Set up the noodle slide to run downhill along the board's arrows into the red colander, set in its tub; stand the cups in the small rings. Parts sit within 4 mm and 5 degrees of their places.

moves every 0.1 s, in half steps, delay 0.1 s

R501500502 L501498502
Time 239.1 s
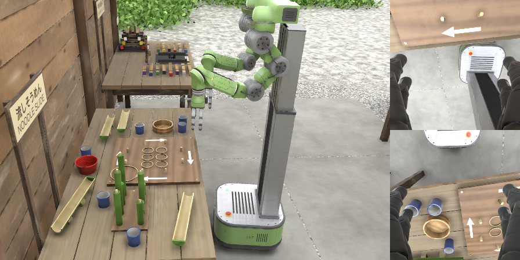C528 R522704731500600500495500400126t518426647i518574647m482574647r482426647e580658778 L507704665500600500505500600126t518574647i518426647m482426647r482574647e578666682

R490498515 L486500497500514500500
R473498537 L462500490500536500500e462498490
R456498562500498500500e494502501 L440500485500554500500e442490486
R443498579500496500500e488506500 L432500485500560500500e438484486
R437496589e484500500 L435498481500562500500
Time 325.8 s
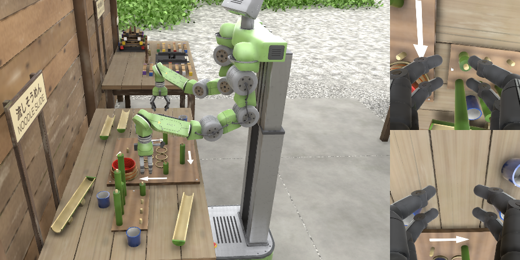C528 R449735770500600500600500508051t519467647i518534646m482534646r482466647e515685732 L447733594501600501515500401034t518525647i518475647m482475647r482525646e522685610

L485538472498510501500
L497540490
L502526499
hold
L501500502
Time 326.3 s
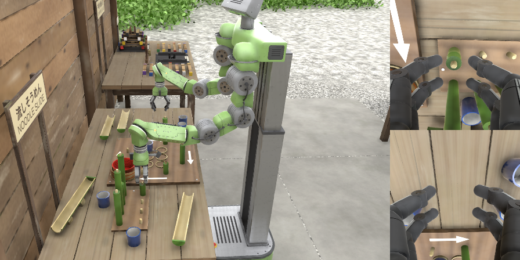C528 R449735770500600500600500508051t519467647i518534646m482534646r482466647e515685732 L444741589500600500508500400034t518525647i518475647m482475647r482525646e518688607

hold
hold
hold
L503518501t500494500i500505500m500505500r500495500
L503538501
L503552501t500494500i500505500m500505500
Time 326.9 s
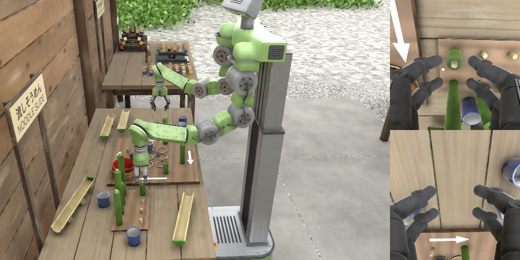C528 R449735770500600500600500508051t519467647i518534646m482534646r482466647e515685732 L444742589500600500508500400032t518524647i518476647m482475647r482524646e518689608

L503550501t500494500i500505500m500505500r500495500
L503542501t500494500i500505500m500505500r500495500
L502530499t500494500i500505500m500505500r500495500
L502514499t500494500i500505500m500505500r500495500
Lt500494500i500505500m500505500r500495500
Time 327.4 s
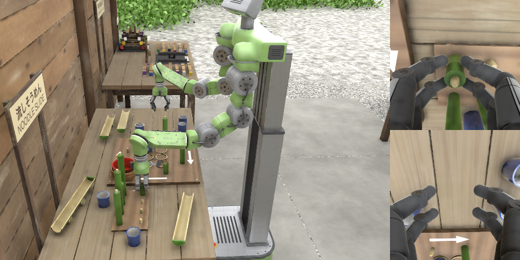C528 R449735770500600500600500508051t519467647i518534646m482534646r482466647e515685732 L444754589500600500508500400014t518514647i518483647m482483647r482517646e519693608

Lt500494500i500505500m500505500r500495500
Lt500494500i500506500m500505500r500495500
Li500506500m500505500r500495500
Li500506499m500506499r500495500
L502500499t500498499i500506499m500507499r500499500
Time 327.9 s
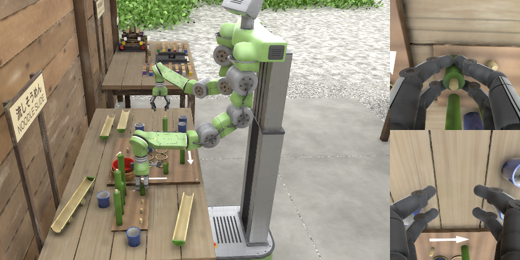C528 R449735770500600500600500508051t519467647i518534646m482534646r482466647e515685732 L444754589500600500508500400000t519506648i518490647m482489647r482510647e519693608

Lt500495497i500507497m500506497r500495497
Lt500490495i500514494m500513494r500487494
Lt500485492i500520489m500519490r500480490
L502494499t499485492i500521489m500519490r500481491
L503474501
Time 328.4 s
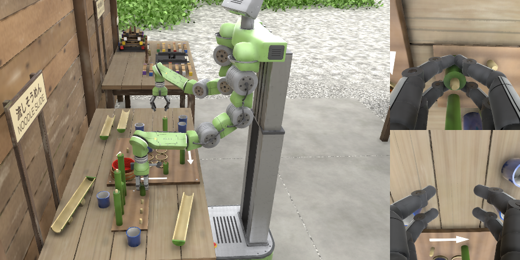C528 R449735770500600500600500508051t519467647i518534646m482534646r482466647e515685732 L444755589500600500508500400000t519504647i518493647m482494646r482506646e519693608

L501452502
L500442504
L500444512
L499452533
L495458554
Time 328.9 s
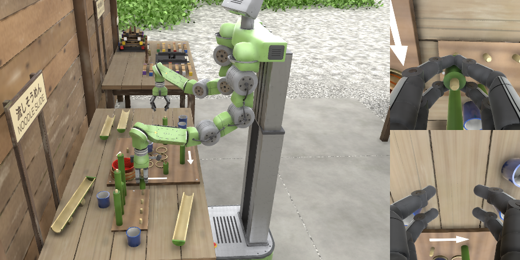C528 R449735770500600500600500508051t519467647i518534646m482534646r482466647e515685732 L444745590500600500508500400000t519504646i518493647m482494646r482506645e519690608

L493466577
L491470590
L489476598
L489484598
L488496589
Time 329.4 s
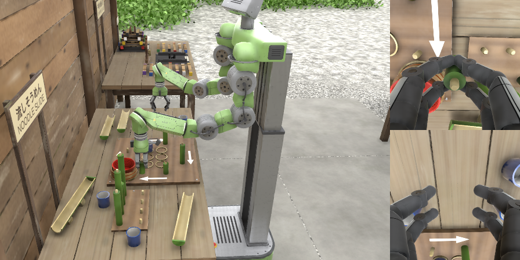C528 R449735770500600500600500508051t519467647i518534646m482534646r482466647e515685732 L441736610500600499508499400000t519504646i518493647m482494646r482506645e518685614

L488504577
L490514557
L494522541
L498530520
L500534507
